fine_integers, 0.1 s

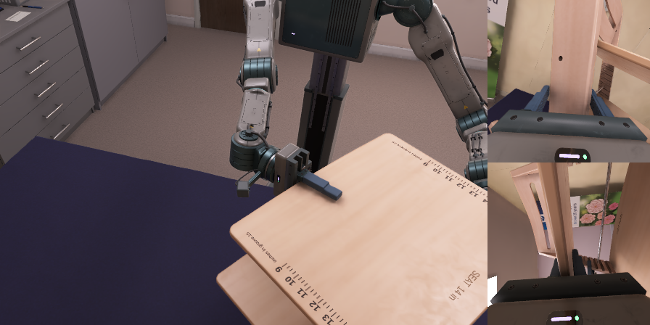R 831 230 526, 28 96 4, 1 4 -100, 13. L 720 547 428, 99 15 -3, 15 -93 35, 75. Camera 1361 283 1067, -68 -30 -67, -42 91 2
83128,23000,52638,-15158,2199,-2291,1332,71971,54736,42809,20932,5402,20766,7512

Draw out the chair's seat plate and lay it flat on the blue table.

82867,22984,53025,-14631,2106,-2344,36,72006,54808,42784,20879,5398,20735,6498
